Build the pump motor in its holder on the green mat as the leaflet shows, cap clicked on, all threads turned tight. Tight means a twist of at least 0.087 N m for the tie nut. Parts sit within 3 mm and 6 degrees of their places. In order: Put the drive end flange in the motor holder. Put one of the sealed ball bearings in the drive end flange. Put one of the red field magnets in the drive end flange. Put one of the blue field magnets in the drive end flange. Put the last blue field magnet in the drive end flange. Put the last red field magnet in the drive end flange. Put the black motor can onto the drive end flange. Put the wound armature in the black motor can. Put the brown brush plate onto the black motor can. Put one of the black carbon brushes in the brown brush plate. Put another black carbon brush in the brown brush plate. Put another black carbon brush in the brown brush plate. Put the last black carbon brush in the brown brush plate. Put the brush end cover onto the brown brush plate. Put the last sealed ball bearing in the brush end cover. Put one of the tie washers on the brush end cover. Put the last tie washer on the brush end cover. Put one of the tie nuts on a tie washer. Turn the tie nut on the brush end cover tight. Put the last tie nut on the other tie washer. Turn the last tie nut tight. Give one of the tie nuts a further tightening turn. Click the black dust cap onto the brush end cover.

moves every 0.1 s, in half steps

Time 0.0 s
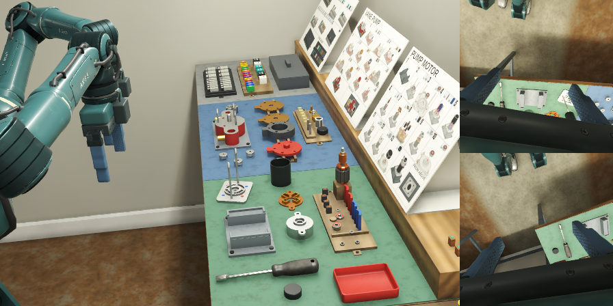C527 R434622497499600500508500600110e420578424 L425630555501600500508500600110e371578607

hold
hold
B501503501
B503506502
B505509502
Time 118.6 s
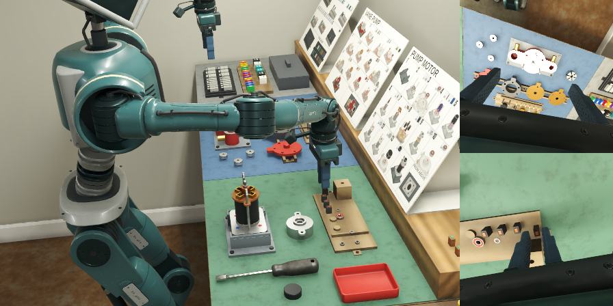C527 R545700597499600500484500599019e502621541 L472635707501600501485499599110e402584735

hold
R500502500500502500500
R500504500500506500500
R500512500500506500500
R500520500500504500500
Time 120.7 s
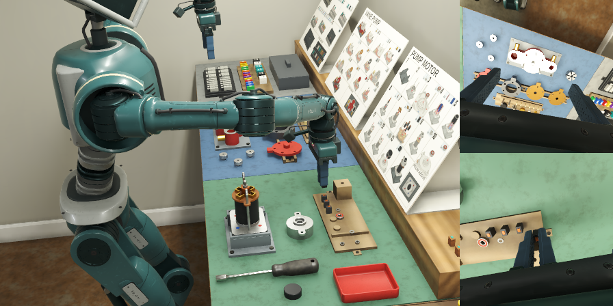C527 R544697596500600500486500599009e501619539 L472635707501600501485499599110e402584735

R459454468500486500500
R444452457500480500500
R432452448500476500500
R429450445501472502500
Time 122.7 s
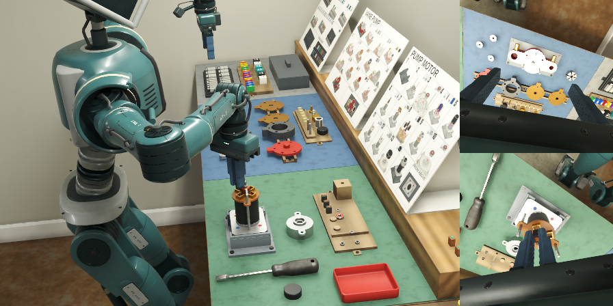C527 R489670554500600500425500566009e460611485 L472635707501600501485500599110e402584735

hold
R500500500
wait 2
R500504500
R501508502
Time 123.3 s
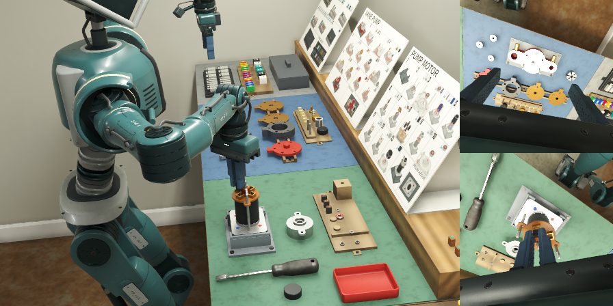C527 R489671554500600500425500566009e460611485 L472635707501600501485499599110e402584735

R501510502
R501510504
R503512503
R503512501
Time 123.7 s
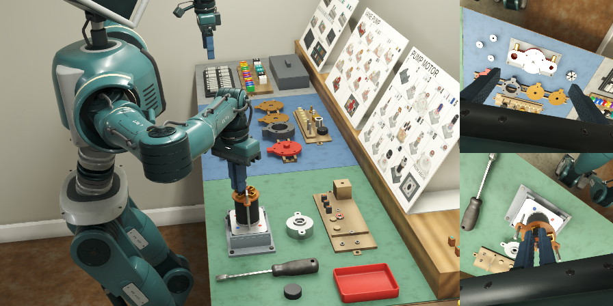C527 R490673555500600500425500566009e461612485 L472635707501600501485499599110e402584735

R500510500
R500510500
hold
hold
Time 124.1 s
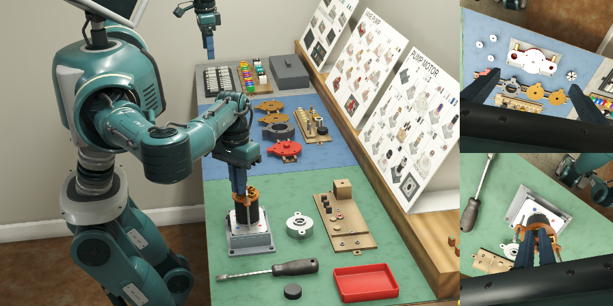C527 R490675555500600500425500566009e461612485 L472635707501600501485499599110e402584735

hold
R500502500
R500506500
R500508500
R498506501500502500507
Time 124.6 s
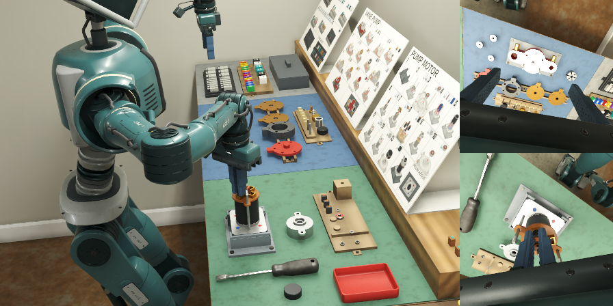C527 R490676555500600500425500566010e461613485 L472635707501600501485499599110e402584735

R498504501
R500502500500500500500
hold
R500498500
R500488500
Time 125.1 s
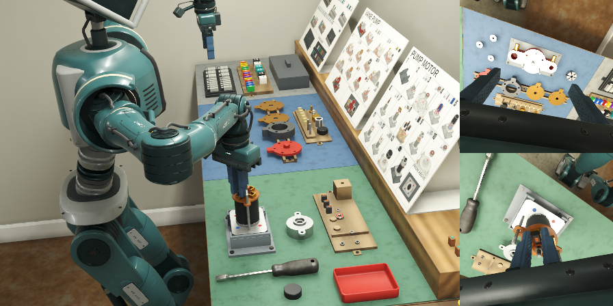C527 R490676555500600500425500566016e461613485 L472635707501600501485499599110e402584735

R500476500
R500458500
R505448502500502500500
R517452507500506500500
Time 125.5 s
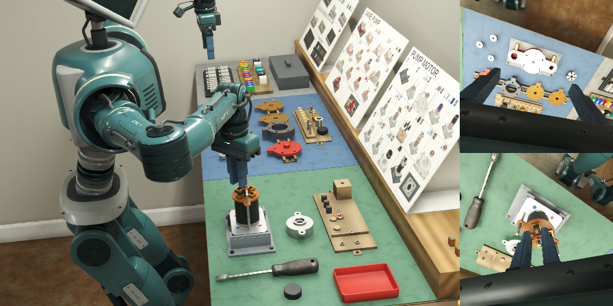C527 R490668555500600500426500567016e461611485 L472635707501600501485499599110e402584735

R532470512500512500500
R554492519500522500500e537474527
R573510525500528500500e552480538
R585532529500532500500e558490543
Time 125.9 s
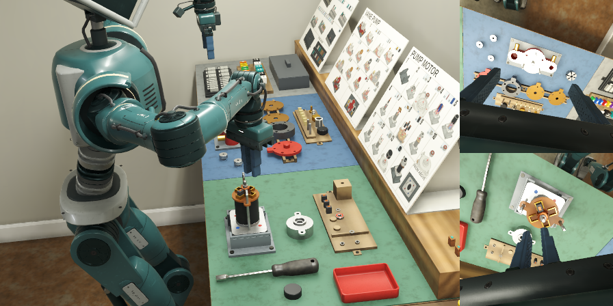C527 R500665559500600500436500576016e468606491 L472635707501600501485499599110e402584735

R588550532500534500500e563502550
R588560532500534500500e562506554
R591562533500534500500
R591562533500536500500
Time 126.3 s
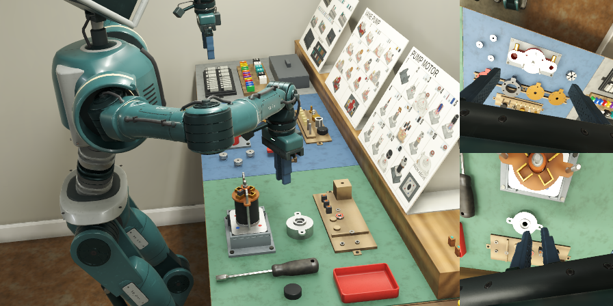C527 R519677565499600500456500590016e482608502 L472635707501600501485499599110e402584735

R591562533501536497500
R590562531501534497500
R587562530499534498500e547528570
R576558528499530498500e539526567
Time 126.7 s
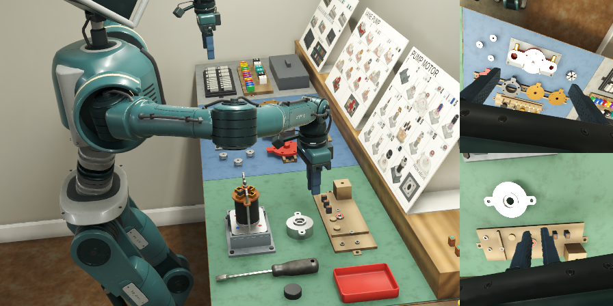C527 R537690572499600499480500598016e493613516 L472635707501600501485499599110e402584735

R561552521501522497500
R536542510502514499500
R517530505
R505516502499502498500
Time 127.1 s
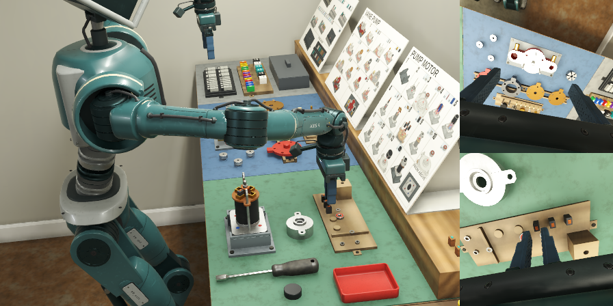C527 R546699575499600500491500600016e497619524 L472635707501600501485499599110e402584735

hold
hold
hold
R495502498500502500500
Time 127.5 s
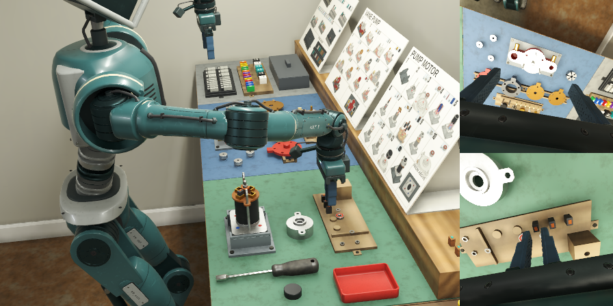C527 R546700575500600500492500600016e497619524 L472635707501600501485499599110e402584735

R489504500500504500500
R489514500500504500500
R493522498
R495524498
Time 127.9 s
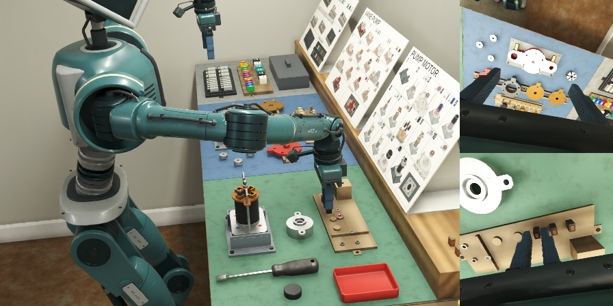C527 R544703575500600500494500600016e497620523 L472635707501600501485499599110e402584735

R497518499500502500500
hold
hold
hold
R501500502500500500496
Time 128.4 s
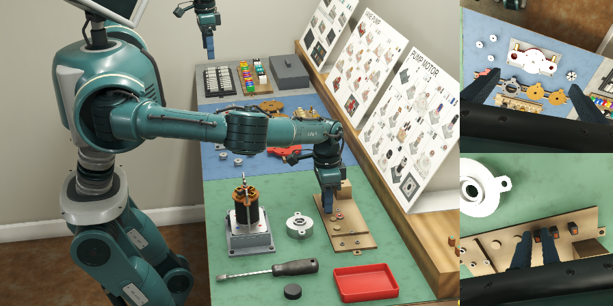C527 R544705575500600500495500600016e497621523 L472635707501600501485499599110e402584735

hold
R500500500500500500497
hold
R500500500500500500497
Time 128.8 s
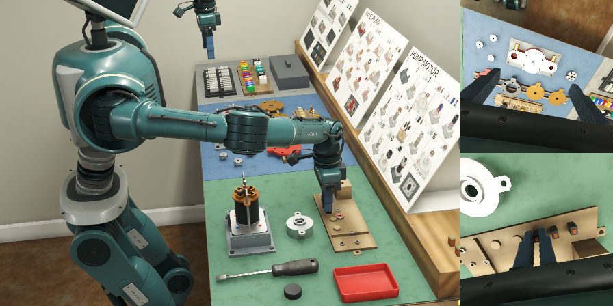C527 R544705575500600500495500600010e497621524 L472635707501600501485499599110e402584735

hold
R500500500
hold
R500496500
R500488500
R497472499
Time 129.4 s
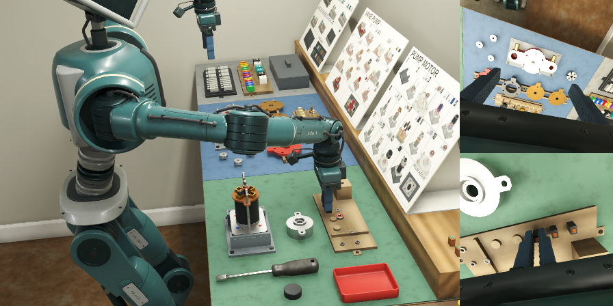C527 R544704575500600500495500600009e497621523 L472635707501600501485499599110e402584735

R495458498500502500500
R482450496500508500500e491468482
R461450493500514500500
R440448488500522500500
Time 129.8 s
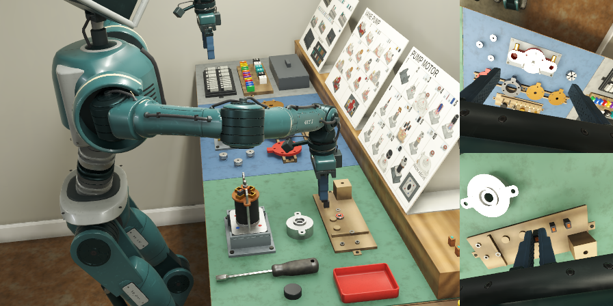C527 R540694574500600500500500600009e494615519 L473635707501600501485499599110e402584735

R426446482501530502500
R419442481501534502500
R415442482501534502500e461470450
R413442483500534500500e457468452
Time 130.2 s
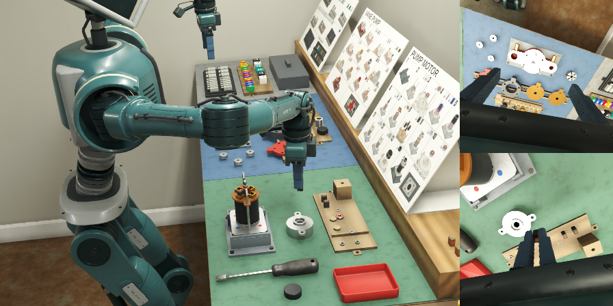C527 R524682570500600500523500597009e486609507 L472635707501600501485500599110e402584735

R413444483500534500500
R414444480499534503500
R414442480499536503500
R417446481501534502500
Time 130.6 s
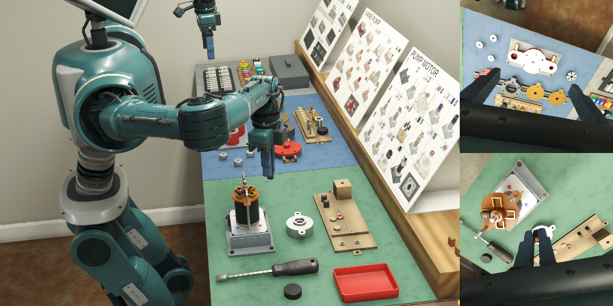C527 R506670567500600500546501589009e477604498 L472635707501600501485500599110e402584736

R422450484501532502500
R431466485501528502500e463492475
R445486488499522503500e471492479
R463512492499516503500e485504488
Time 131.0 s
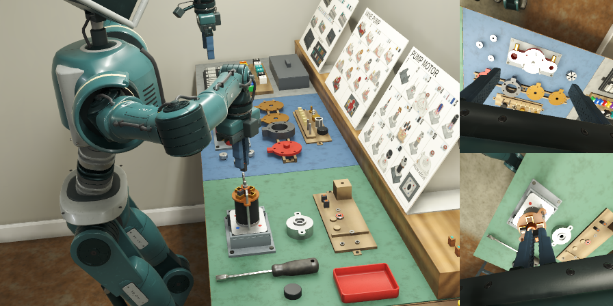C527 R491662563500600500563500578009e469603492 L472635707501600501485500599110e402584735

R480532497
R491540499500504500500
R497532499
R500520500
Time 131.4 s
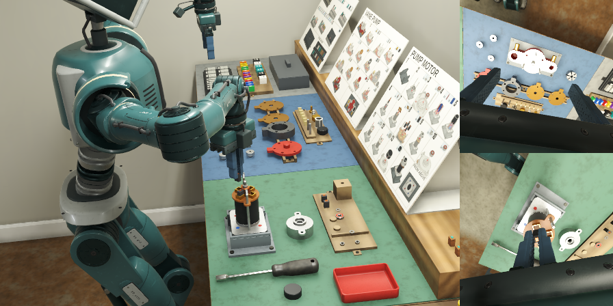C527 R488669563499600500566501575009e468606491 L472635707501600501485499599110e402584735

R500508500
hold
hold
R500504500
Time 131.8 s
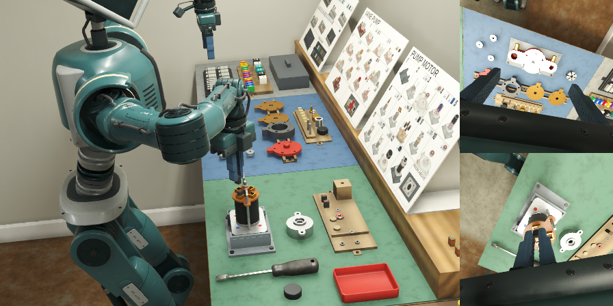C527 R488670563499600500566501575009e469606491 L472635707501600501485499599110e402584735

R502508499
R502512499
R502512499
R503512497
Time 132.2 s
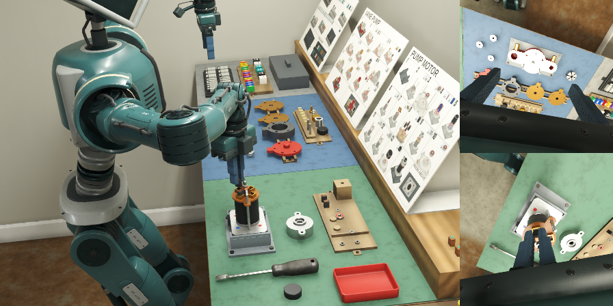C527 R489673563499600500566501575009e469607491 L472635707501600501485499599110e402584735

R503510497
R501510497
R500510500
hold
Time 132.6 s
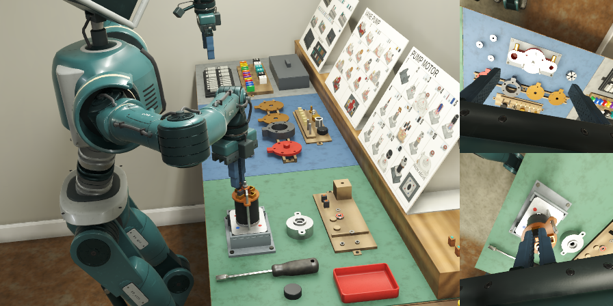C527 R489675562499600500566501575009e469608491 L472635707501600501485499599110e402584735

R500502500
hold
hold
R500504500
R500506500
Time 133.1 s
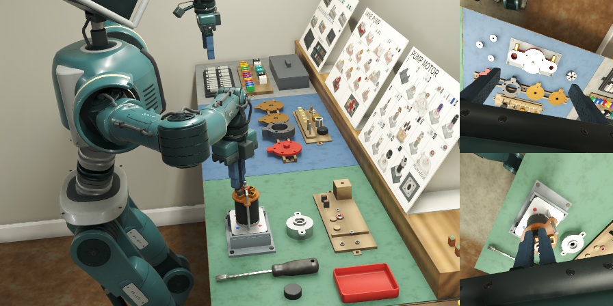C527 R489675562499600500566501575009e469608491 L472635707501600501485499599110e402584735

R500508500
R500506500500500500507
R500504500
hold
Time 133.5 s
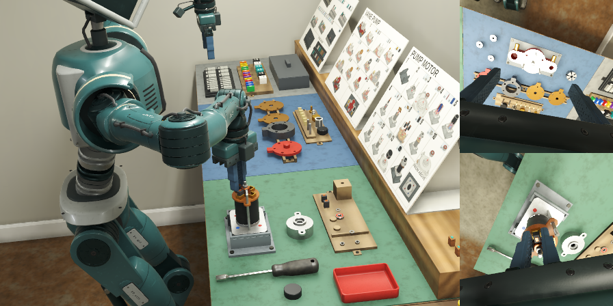C527 R489676562499600500566501575016e469608491 L472635707501600501485499599110e402584735

hold
R500498500
R500490500
R500478500
R501458502
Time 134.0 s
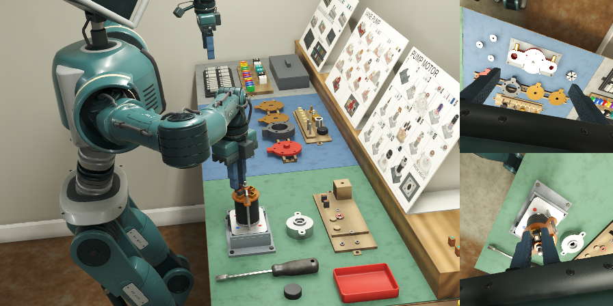C527 R489674562499600500566501575016e469608491 L472635707501600501485499599110e402584735

R503446503500498500500
R515452505500492500500e503476508
R531468510500486500500
R553494517500480500500
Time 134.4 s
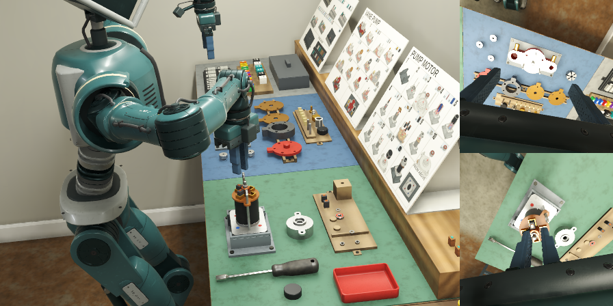C527 R492665563500600500562500578016e469604492 L472635707501600501485499599110e402584735

R569518526500474500500
R583538529500468500500
R588552532500464500500e554506549
R592558531500462500500
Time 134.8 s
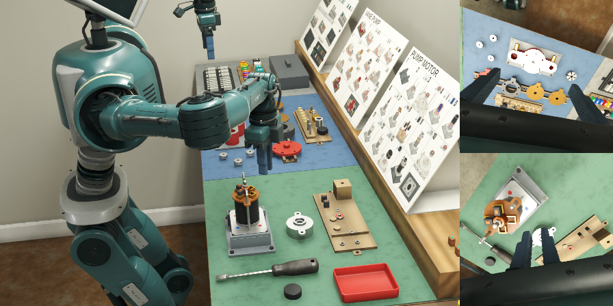C527 R508672569499600500544501590016e480604501 L472635707501600501485499599110e402584736

R593558532499464498500
R593560532499464498500
R593560532502464499500
R592558531502464499500e542530563
